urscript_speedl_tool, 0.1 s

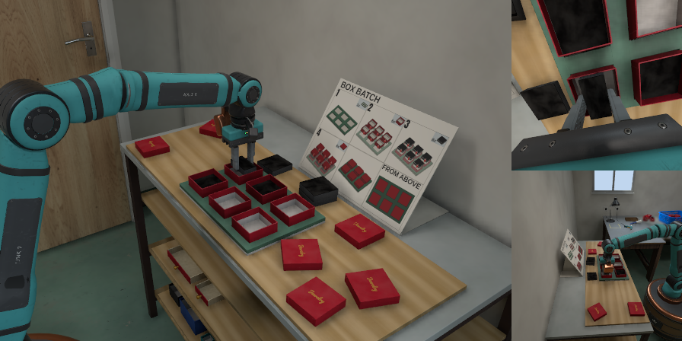R -37 709 1265, 0 100 0, -83 0 -55, 39. Camera 780, 0 50 86, 100 0 0

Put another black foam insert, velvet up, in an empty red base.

speedl(in_tool([0.004, 0.001, 0.005, -0.02, 0.01, 0.00]), a=5)
rq_move(72)
